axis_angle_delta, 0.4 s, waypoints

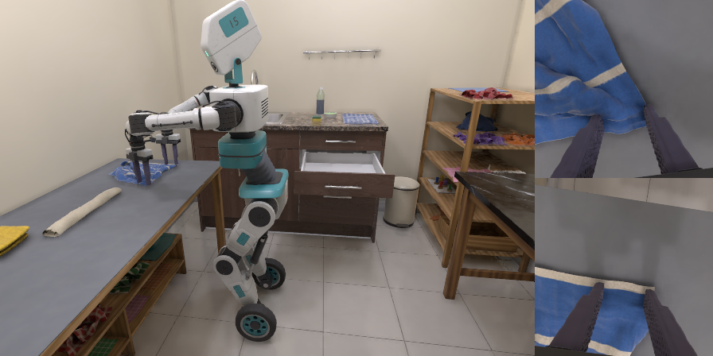R 533 -227 799, 0 0 -100, -100 0 0, 50. L 531 79 798, 0 0 -100, -95 31 0, 50. Base. Camera -325 1417 1351, 17 -92 -35, -99 -17 -2

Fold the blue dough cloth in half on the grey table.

right position: 0.1 -0.1 -0.8; rotation: 0.01 -0.97 -0.23 0.1; gripper: 4.3
left position: 0.0 0.0 -0.7; rotation: -0.43 -0.68 0.59 0.1; gripper: 4.3
base: 0.0 0.0 0.0
